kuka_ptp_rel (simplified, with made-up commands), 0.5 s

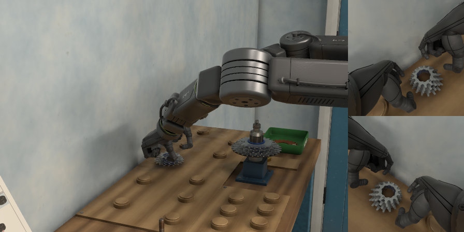R joints 90 22 -109 76 63 -39 73, 652 -33 27, 0 26 -97, 100 7 2, 26, tips 14 13 91, 14 66 92, 5 36 62, -8 33 56, -18 33 50. L joints 98 22 -123 76 76 -27 66, 655 56 28, -2 -27 -96, -99 15 -2, 26, tips 13 -13 91, 13 -66 92, 5 -37 63, -8 -34 55, -18 -33 50. Torso joints 690. Base. Camera 155 1147 498, 37 -88 -28, -92 -39 -1

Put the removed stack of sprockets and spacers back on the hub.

R: PTP_REL {A1 -1.90, A2 -1.45, A3 -0.63, A4 -1.85, A5 -1.90, A6 1.35, A7 1.40}
R: GRIP(26.2)
L: PTP_REL {A1 -2.78, A2 -0.89, A3 1.07, A4 -1.29, A5 -3.81, A6 -0.03, A7 2.53}
